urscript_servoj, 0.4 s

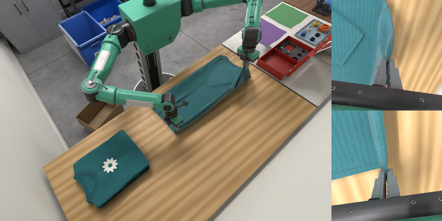R joints 92 46 -100 98 -102 70 -42, 667 -245 893, 28 3 -96, 95 11 28, 4. L joints 109 49 -103 100 94 -83 -34, 630 271 1020, 18 2 -98, 98 10 18, 4. Torso joints 582. Base. Camera 1074 -506 1900, -46 23 -86, 55 83 -7
servoj([1.6094, 0.8059, -1.7444, 1.7080, -1.7820, 1.2278, -0.7282]) # right
rq_move(246) # right
servoj([1.9043, 0.8488, -1.8036, 1.7451, 1.6380, -1.4514, -0.5941]) # left
rq_move(247) # left
set_torso([0.582])
set_base([0.000, 0.000, 0.0000])

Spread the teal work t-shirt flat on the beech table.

servoj([1.6044, 0.8544, -1.7482, 1.7982, -1.8503, 1.1978, -0.6671]) # right
rq_move(243) # right
servoj([1.9326, 0.9384, -1.8068, 1.9541, 1.5949, -1.4436, -0.4698]) # left
rq_move(244) # left
set_base([0.000, 0.000, -0.0004])
